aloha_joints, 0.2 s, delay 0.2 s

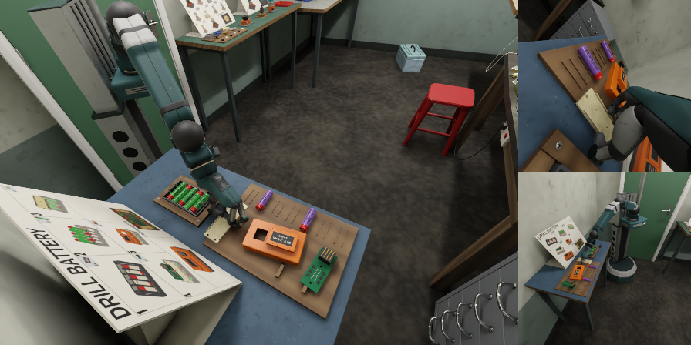R joints 73 65 61 11 -31, 284 -730 5, -24 -25 -94, 66 -75 3, 25, tips 16 19 106, 16 76 107, 6 44 67. Torso joints 636. Base. Camera 328 -1072 522, 11 68 -72, 97 -25 -8
[1.267, 1.132, 1.065, 0.195, -0.536, 0.26, 0.016, 0.019, 0.106, 0.016, 0.076, 0.107, 0.006, 0.044, 0.067, 0.636, 0.000, 0.000, 0.000]

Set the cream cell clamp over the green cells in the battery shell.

[1.293, 1.026, 1.178, 0.191, -0.537, 0.11, 0.016, 0.023, 0.105, 0.017, 0.072, 0.106, 0.006, 0.044, 0.063, 0.636, 0.000, 0.000, 0.000]
